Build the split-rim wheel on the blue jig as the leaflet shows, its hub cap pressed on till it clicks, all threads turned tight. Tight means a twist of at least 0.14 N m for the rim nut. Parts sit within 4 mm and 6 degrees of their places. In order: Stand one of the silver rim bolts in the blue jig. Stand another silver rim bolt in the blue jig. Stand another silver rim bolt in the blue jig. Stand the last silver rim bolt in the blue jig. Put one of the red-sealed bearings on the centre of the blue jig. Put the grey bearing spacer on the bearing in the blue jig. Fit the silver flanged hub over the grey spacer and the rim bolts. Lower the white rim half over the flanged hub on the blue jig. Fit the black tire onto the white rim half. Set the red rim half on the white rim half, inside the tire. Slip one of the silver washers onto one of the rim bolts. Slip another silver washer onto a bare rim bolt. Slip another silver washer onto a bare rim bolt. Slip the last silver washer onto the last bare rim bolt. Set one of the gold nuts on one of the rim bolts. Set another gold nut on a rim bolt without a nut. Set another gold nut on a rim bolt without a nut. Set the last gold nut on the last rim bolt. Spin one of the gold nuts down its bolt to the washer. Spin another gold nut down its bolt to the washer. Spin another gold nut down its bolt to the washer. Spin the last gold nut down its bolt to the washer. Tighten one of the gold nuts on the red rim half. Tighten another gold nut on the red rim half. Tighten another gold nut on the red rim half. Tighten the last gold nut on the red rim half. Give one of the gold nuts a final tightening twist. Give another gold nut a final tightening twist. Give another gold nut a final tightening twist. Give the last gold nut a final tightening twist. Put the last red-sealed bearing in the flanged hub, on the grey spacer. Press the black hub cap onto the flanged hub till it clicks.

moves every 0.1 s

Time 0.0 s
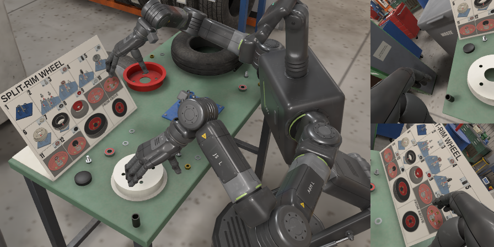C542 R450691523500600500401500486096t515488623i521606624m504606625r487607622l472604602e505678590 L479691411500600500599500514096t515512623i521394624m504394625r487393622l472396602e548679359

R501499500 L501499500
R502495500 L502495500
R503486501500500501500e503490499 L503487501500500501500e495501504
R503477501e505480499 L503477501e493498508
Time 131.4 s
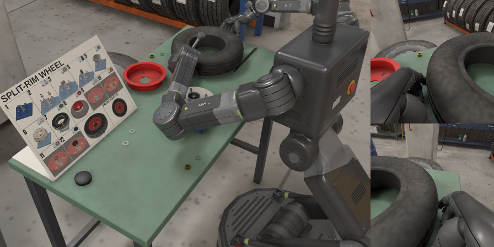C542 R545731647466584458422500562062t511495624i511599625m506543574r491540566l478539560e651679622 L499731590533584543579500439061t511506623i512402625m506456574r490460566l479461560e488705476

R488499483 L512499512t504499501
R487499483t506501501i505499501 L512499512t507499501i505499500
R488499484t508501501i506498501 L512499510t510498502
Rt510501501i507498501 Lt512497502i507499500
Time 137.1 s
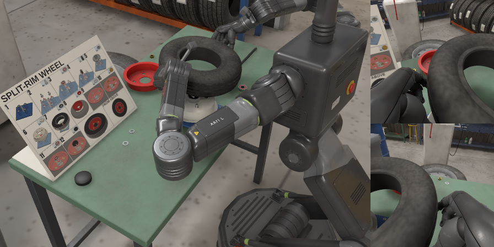C542 R530705578467585459422500563050t503503624i511594626m506544568r490541561l479540555e632672625 L489705525532584543580500440049t503496624i511408626m506456569r491459561l479460556e493676411

R491486451t512496501i504500500m500500499 L500486464502501500500t512506501i503497500m500500501l500500501
R491486452i504501500m500500501r499500500l500500501 L501486464i504497500r499500501
R491486451t513495501i504502501m500500502r499500502 L501487464501502499500i504496500m500500502r499500502
R492489454m500500502r500499502l500499502 L501490466501502499500t513506501m500500502l500500501
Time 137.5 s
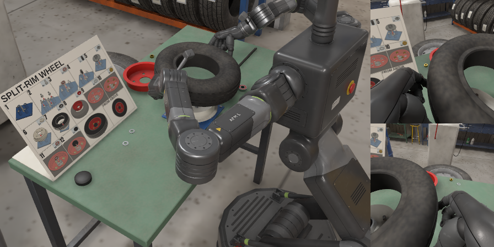C542 R528702563467585459422500563051t502503624i511594625m506544568r490541560l479540555e615671624 L486702510532584543580500440050t502497624i511408626m506456569r490460562l479460556e508659395

R493501464t513494501i504502500m500500502r500499502l500499502e464500491 L502501476i504496500r500500502
R495512475m500500502r500500502 L504512488m500500502l500500501
R497510485498498501500i504503500m500500502r500500502 L506510498t513505501m500500501
R498501491m500500502l501500501 Lt513503501i504498500
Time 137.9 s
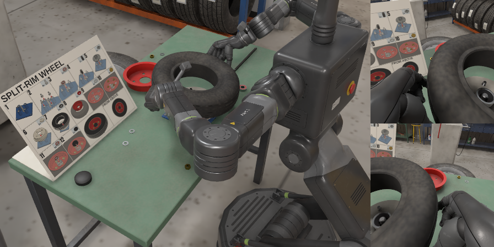C542 R526706551467585459422500563052t502502624i511594626m506544571r490541563l478539557e606674621 L484706499532584543580500440050t502497624i511407626m506456572r490460564l478460558e515651391

Li504499500m500500498r500500498l501500499
Rr500500501 Lt513503501m500500497l501500498
Rm500500501l500500501 Lt513504501r500499498
R497495494499498500500 L507497506501501498500t513505500i504497500
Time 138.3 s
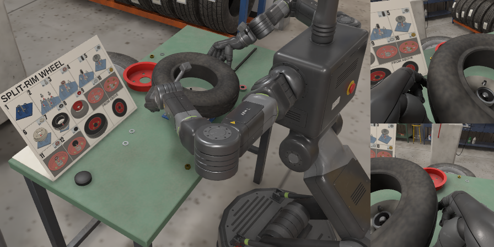C542 R526706551467585458422500563052t502502624i511595626m506544572r490541564l479539558e606674621 L484706499532584543580500440050t502497624i511407626m506456569r490459562l479460556e516651391

R496495495498498497500 L506500508501501496500t513506500m500500501
R495495496498498495500 L505503509501502494500t513506501i504496500r500500501l500500501
R495495495498498494500 L505505508501502493500m500500502
R496499495498498495500 L505507507501501493500t513507501r500500502l500500502
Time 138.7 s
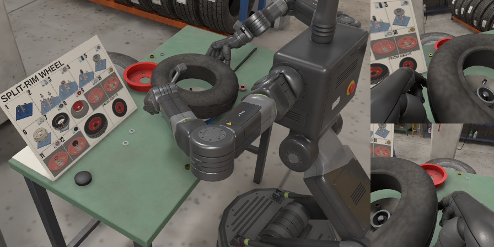C542 R525707552473586457422507563052t502502624i511595626m506544573r490541564l479539558e605672621 L484709499538582542580493440050t502497624i511407626m506456570r490459562l479460557e513653392

R497506495 L506510507
R498508494499498499500 L507509507501501498500i504496500m500500501
hold
R499496494 Lm500500501r500501501
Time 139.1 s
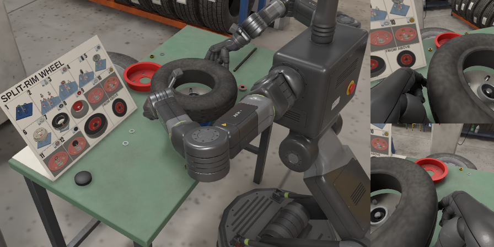C542 R525710552477587457422510562052t503502624i511595626m506544573r490541564l479539558e604673620 L484714499541581541580490440050t502497624i511406626m506456572r490459564l478460558e511655393

hold
hold
R498497494 L508497507
R499498495 L508499508
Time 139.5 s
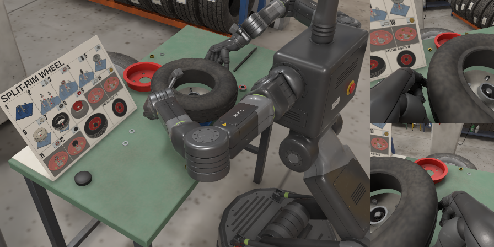C542 R525711552477587457422510562052t502502624i511595626m506544573r490541564l479539558e604673620 L484714499541581541580490440050t502497624i511406626m506456572r490460565l479460558e511655393

R499500496 L508500509
R499500495 L508500508m500500501
R499502494 L508501507
R499502494 L508502507
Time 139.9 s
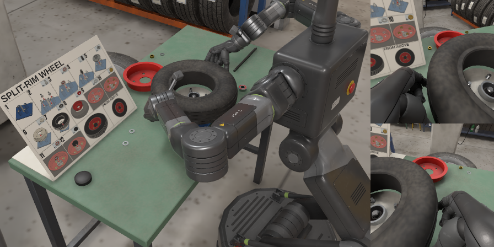C542 R525713553477587457422510562052t502502624i511595626m506544573r490541564l479539558e605675620 L484717500541581541580490440050t502497624i511406626m506457573r490460565l479460558e510656394

R498503494 L507502507
R498503494 L507502506
R498505493 L508506506502502499500
R498507494 L508510506
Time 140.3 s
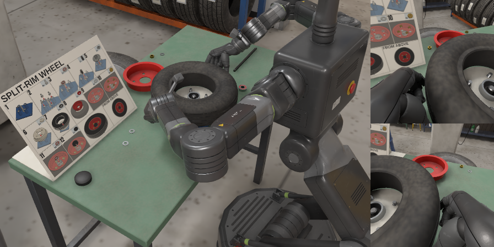C542 R525716553476587457422509562053t502502624i511596626m506544573r490541564l479539558e605677620 L484719500541581542579491440055t502501624i511404625m506456573r490460565l479460558e509657394

R498508494 L508511506
R498509492 L508507507
R498511490 L509507508
R496507490 L508505509
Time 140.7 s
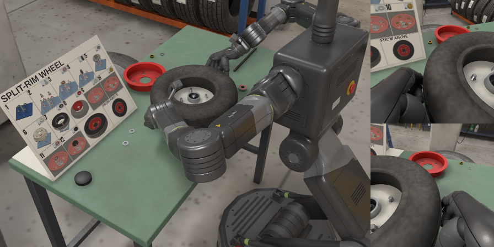C542 R525721554476587458423509563056t500501623i511599625m506544573r490541564l479539558e607680620 L483725499542581542579490440056t501501623i511402625m506456573r490460565l479460558e508658395

R497503490 L509502509
R497502489 L510500509
R497500489i504497501
Rm500500499l500500499
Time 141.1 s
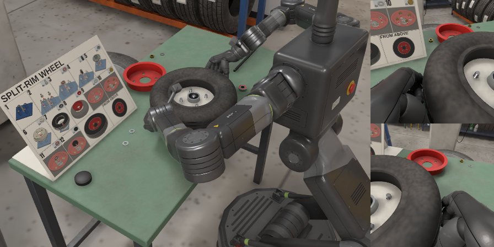C542 R525723554476587457423509563056t500500623i511599625m506544573r490541564l479539558e607682620 L483727499542581542580490440057t501501623i511402625m506456573r490460565l479460558e507659395

Rr500500499
hold
hold
R497498489498497502500i504498501 L511496510500502501500
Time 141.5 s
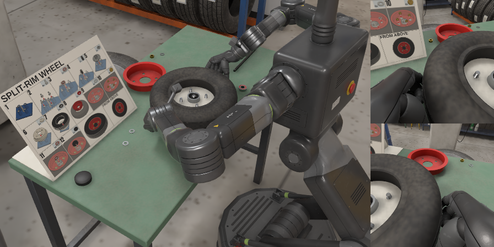C542 R525724554476587457423510563057t499499623i511599624m506544571r490541564l478539557e607682620 L483727499542581542580490440058t500502623i511401625m506457573r490460565l479460558e507659395

R498501490497497502500m500500501r500500501l501500501 L511496510t515498502i504504501
R498503490497498502500 L512496510499501502500
R497502489497498502500 L512497510499502502500t515500502i504502501
R497500489 L511497510500502501500t515502502i504501501
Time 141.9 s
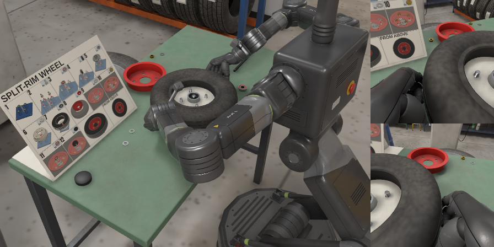C542 R526726554474585454422510562057t498499623i511599624m506544571r490541565l479539558e610684620 L483727499540583539580490441058t499502622i511401624m506457573r490460565l479460558e507659395

hold
Lt515499502i504504501
Lt516498502
Lt516502502i504502501
hold
Rt514498502i504499501m500500502 Lt513502503
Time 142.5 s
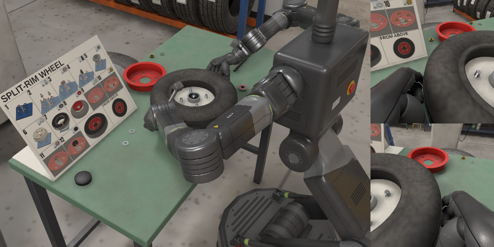C542 R526726554475585454422510562058t498498622i511599624m506544571r490541565l479539558e610684620 L483727499540583539580490441058t499502622i511401624m506456573r490460565l479460558e507659396

R499497493t517497502 L509497505i504501502l500501501
R503497499r500500501l500500501 L504497500i504502501r500500501
R507497505t516493501i504503500m500500502 L499498495t512506501i504499500m500500501
R511497509t513495502i503501501r500500501 L496498490t513504501i504500501r500500501l501500501
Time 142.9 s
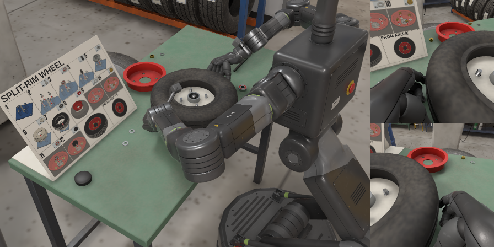C542 R528726556475584453421510561061t507496624i514601625m506543574r490541565l479539559e614684621 L482727498541582540579490439062t506505624i514399625m506457574r490460565l478461559e508658395

R512496512t513491499i502505499 L493497487t513509499i503495499
R512498514t510492498i501504499 L490498485t511507499
R508499512t502496499 L492498490t503504499i500498499
Rt498499500i500503499 L496499496t499500500
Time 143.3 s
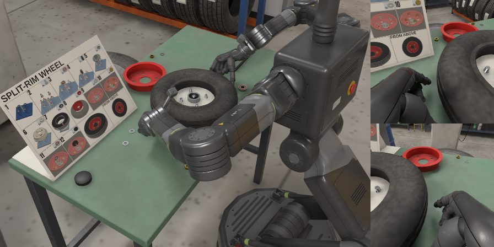C542 R532726560475584453421510561071t517487623i515603625m506543574r490541566l479539559e621683623 L479727493540582540579491439069t517512623i516399625m506456574r490460566l479461560e510655394

Lt497499500
Li500496499
hold
hold
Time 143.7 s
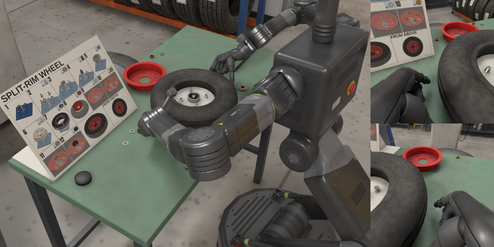C542 R532726560475585453421510561070t516488623i515603625m506543574r490541566l479539559e621683623 L479727493540582540579491439070t515512623i515396624m506456574r490460566l479461560e510655394

hold
R501500502
R501500503 L501499502
hold
hold
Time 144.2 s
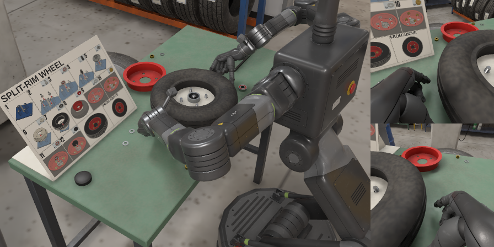C542 R532726561475585453421510561070t516488623i515603625m506543574r490541566l479539559e621683623 L479727493540582540579491439070t515511623i515396624m506456574r490460566l479461560e510656394

hold
R501484500e499488502 L501480501e507498497
R500469501e497479503 L500462502t500499500
R496461503e495476503 L498456507
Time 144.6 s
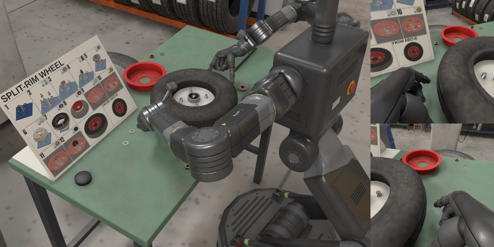C542 R531720561475584453421510561070t515488623i515603625m506543574r490541566l479539559e621678624 L478720493540582540579491439070t515511623i515396624m506456574r490460566l479461560e512654392

R491464504t500502500i500499500e491478501 L496460513498499500500t500497501i500503501
R488474504502497500500t500503501i500496501 L493469519496496501500
R488486504504495500500t500510502i500490502m500500498r500500498l500500498 L490477523495494502500t500496501
R488493504505493500500t499503501i499502500m499500500r500500501l500500501 L488483527495493503500t500495501i500502500
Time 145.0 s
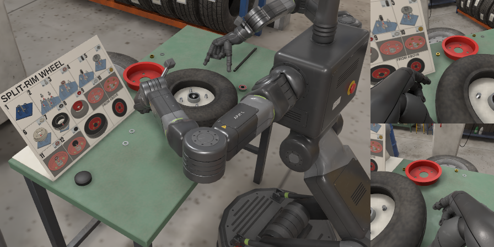C542 R527709562477586455419509558061t516493624i516594627m506544574r490541565l479539559e617671624 L476707500537585538582489444065t515508624i515398625m506456574r490460566l479461560e508658395

R488495504505493500500t499503500i499505498m500500501r500500501l500500501 L487486529494493503500t500488502i500509502m500500499r500500499l500500499
R487496504505493500500t500502500i500505499m500500501 L487487531494493503500t500497500i500503500m500500501r500499500l499500500
R486497505505494499500t500512502i500493501m500500498r500500498l500500498 L487488531494493503500t500498500m500500501r500500501l500500501
R485498506505494499500t500502500i500501499m500501500r500499500l501500500 L486488531494492504500t500500499r500500501l500500501
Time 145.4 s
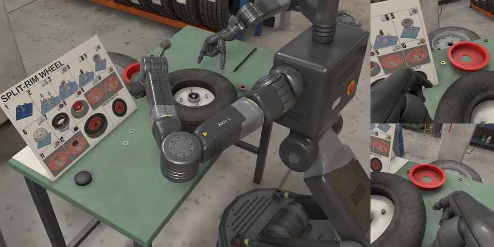C542 R521708564482589459414505550055t515499625i515594627m506543574r490541566l478539559e613669623 L469702512530589534588488453054t515501625i515408627m506457575r490460566l478461560e494674409

R484500505505493500500t500500499m500500501 L487488532494492504500t500498499i500498498
R484500505505493500500i500503498m500500501r500500501l500500501 L487488532494493503500t500497499i500502498
R484500505506494500500t500501499i500498499 L488488532494493503500t500493501i500501500m500500499r500500499l500500499
R484500505506494500500t500503500i500496500 L487488531494493503500t500476499i500517500m500500497r500500497l501500497e481500550
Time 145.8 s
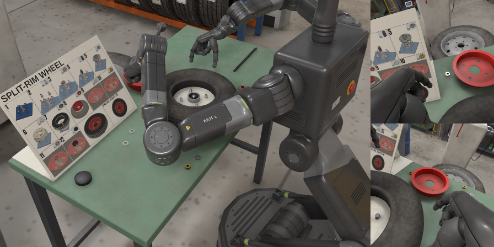C542 R514708566486592464409503542054t515500625i515594625m506544574r490540566l479539560e607667621 L463697525523593529593488464050t516497624i515408626m506456575r490460566l478461560e483682430

R485500505505494500500t500508501i500492501m500500499r500500499l500500499 L488488530494493504500t500495500i500502499m500500499r499500500l501500500
R485499505505493500500t501521500i501479500m500500497r500500497l501500498 L488487530494493504500i500503498m500500501r500500501
R484499505505493500500t500503500i500497500m500500501r500500501l501500500 L488487531494493504500t500496499i500502499m500500501r500499500l500499500
R484500504505494500500t500496499i500503499m500500501r500500501 L487488531494493503500t500501500i500501500m500500501r500500501l500500501
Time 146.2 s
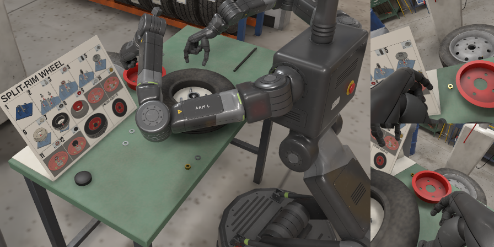C542 R507709569490595470406501533032t516514625i516579626m506544573r490540565l479539558e602666620 L457693538516596523596490475037t515488624i515416625m506456574r490460566l479461559e478679450

R484500504505494500500t499495499i499505499l500500501 L487488532494493503500t500498500i500504500
R484499504506493500500 L487488531494493503500t500496500i500506500m500500499r500501500l500501500
R484500505506494500500i500498500 L487488530495493504500t500499500i500502500m500499500
R484500505505494500500t500503500i500497500 L487488531495493504500i500501500m500500501
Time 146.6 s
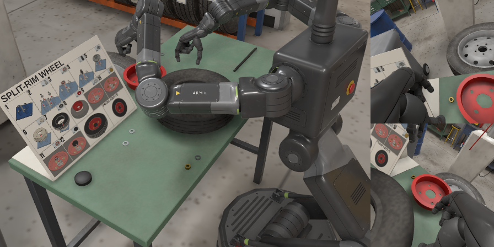C542 R500709571494597477403499524040t515509624i515584625m506544574r490540566l479539559e596665617 L450688550510598516599492486030t516484624i515421626m506456574r490460566l479462559e477674469

R484500505505494500500t501510500i501490500m500500499r500500499l500500499 L487488531494492504500t500491499i500510499m500500499r500499499l500499499
R484499505505493500500t500505500i500496500m500500501r499500500l500500501 L487488531494492504500t500499500i500502500m500501500r500499500l500499500
R484500504505493500500t501511499i501489499m500500499r500500499l500500499 L487489531495493503500t500496500i500505500
R484500504505494500500t499500500i500499500m500500501r500500501l500500501 L488492529495493503500t500496500i500505500
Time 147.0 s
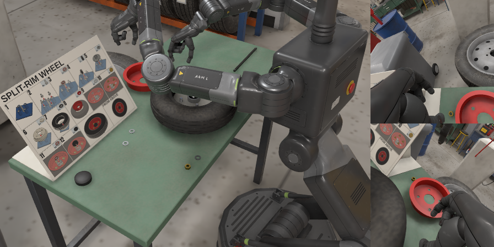C542 R494710573496598483401499515030t515516624i515577625m506544574r490540565l479539560e590664614 L445684562505599509600495496025t515481624i515425625m506457574r490460565l478461559e481666487

R484500504506494500500t500503500i500495500m501500500l501500500 L488495527495493504500t500486498i501515497m500500497r500500498l501500498
R484499504506493500500t501511498i501488498m500500498r500501498l500501498 L490502524495494504500t500498500i500502500m500499500r500500501l501500500
R484499504505493500500t500503500i500498500m500500501r500501500l501500500 L492512519496495503500t500495499i500506499m500499500r500500501
R484500504505494500500t500505500i500497500m499500500l501500500 L494529513t499504501i499495501m500500502
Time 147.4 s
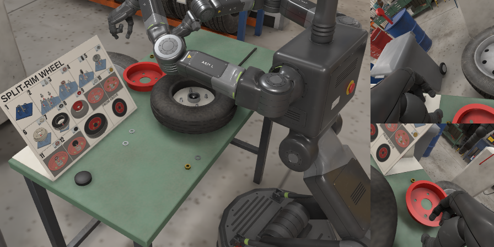C542 R486710576498600491400499504015t516525623i516567624m506544573r490541565l479539558e584664610 L439685573501600501600499506014t515474624i516433625m506456573r490460566l479461559e489661503

R484500504506494500500t499498501i499504501m500500501r500500502l500500501 L496545508m500500501l500500501e502519505
R485502503506494500500t500501500i500499500r500499500 L498555502
R487504502505494500500t500507499i500493499m500500498r500500498l500500499 L500554500
R491513502503496500500t500499500i500501500m500500501r500499500l500500501 L501549499
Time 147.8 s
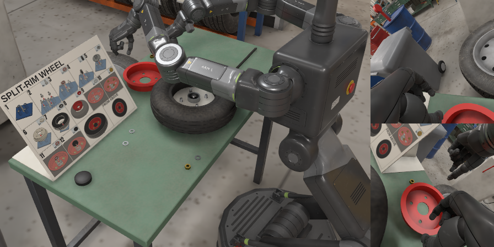C542 R480711577499600498400499496016t515525624i516569625m506544574r490540566l479539559e578664606 L438703576500600500600500507017t515476624i515431625m506456574r490460566l479461560e489671503

R494518502502498500500i499503501m500500501r500500501l500500501 L501539499
R498514502 L501522499
R500505500 L502507500
hold
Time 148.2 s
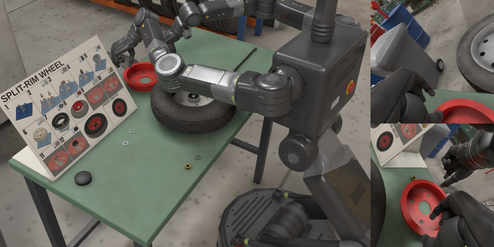C542 R477717578500600500400500493018t515524624i515570626m506543574r490540566l479539560e577667604 L437717576500600500600500507017t515476624i515430625m506456574r490460566l479461560e489677502

hold
hold
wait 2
R501498499 L501498499
R501498498 L501498498
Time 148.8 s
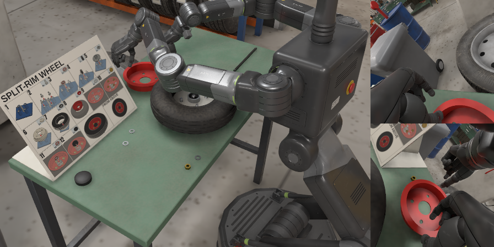C542 R477717578500600500400500493018t515523624i515570626m506543574r490540566l479539560e577667604 L438717576500600500600500507017t515476624i515430625m506456574r490460566l479461560e489677502

hold
hold
R502499500
hold
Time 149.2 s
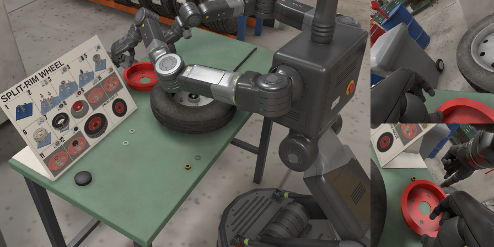C542 R477717578500600500400500493018t515523624i515570626m506543574r490540566l479539560e577667604 L438717575500600500600500507017t515476624i515430625m506456574r490460566l479461560e489677502

R502504500 L501504500
R501514500 L501514500499500500500
R501521500 L501521500
R501522500 L501522500
